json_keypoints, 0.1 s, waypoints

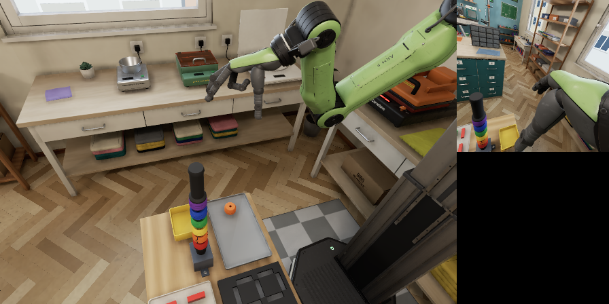R 562 -262 495, 32 16 -93, 72 -68 14, 96, tips 15 -12 123, 24 105 124, 6 106 125, -10 40 66. Base. Camera 772 172 815, -31 -65 -69, -92 38 5
{"arm": {"points": [523.3, -281.0, 607.2, 520.7, -222.7, 487.4, 603.8, -302.0, 503.1], "thumb": [15.0, -12.3, 123.0], "index": [23.8, 105.4, 124.3], "middle": [6.2, 106.3, 125.3], "ring": [-10.1, 40.2, 66.3]}, "base": [0.0, 0.0, 0.000]}

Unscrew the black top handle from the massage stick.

{"arm": {"points": [526.2, -282.4, 605.5, 522.7, -223.4, 486.0, 606.2, -302.5, 500.9], "thumb": [14.9, -12.0, 123.1], "index": [23.1, 105.6, 124.3], "middle": [5.9, 106.3, 125.3], "ring": [-10.0, 40.2, 66.2]}, "base": [-0.4, 0.0, 0.001]}
